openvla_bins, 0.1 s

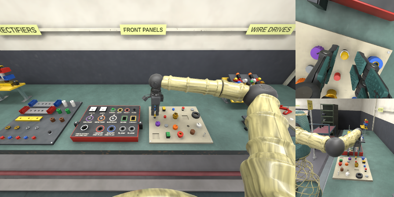R 49 86 797, 0 79 61, 0 -61 79, 36. Base. Head -12 38. Camera 1438, 0 -79 -61

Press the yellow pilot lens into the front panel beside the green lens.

128 132 131 128 128 128 81 128 128 128 128 128
